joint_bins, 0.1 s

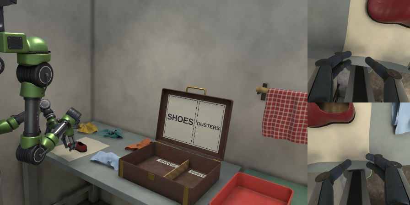R joints -16 -14 127 37 -95 114, 367 -74 856, 9 0 -100, 0 -100 0, 34, tips 0 -26 145, 12 25 146, -12 25 146. L joints -11 -12 126 38 -98 117, 370 95 853, 0 0 -100, 9 -100 0, 32, tips 0 24 145, 12 -25 146, -12 -24 146. Torso joints 608. Base. Camera -603 -1374 1532, 80 56 -23, 58 -81 5

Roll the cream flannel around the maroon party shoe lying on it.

129 129 126 130 126 130 69 128 128 128 128 128 128 128 128 128 130 128 127 130 125 123 70 128 128 128 128 128 128 128 128 128 128 128 128 128
